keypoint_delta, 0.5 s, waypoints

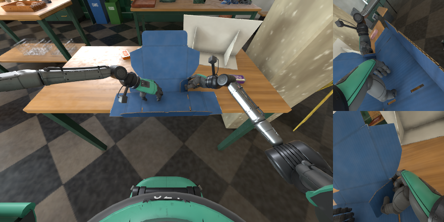R 100 424 487, -85 52 2, 19 26 95, 22, tips 17 21 107, 17 72 108, 6 43 74, -10 40 66, -21 39 59. L -78 445 398, 0 97 24, -100 2 -7, 51, tips 15 -14 124, 21 -80 125, 4 -79 126, -12 -80 121, -28 -82 109. Base. Head 0 46. Camera 1263, 0 81 58, 100 0 0

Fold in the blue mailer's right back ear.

R489509511498491490491491480t500503500i500494500m500500500r500500500l500499499 L500509501501500498492502497t502496500i500500501m500501500 B500500500
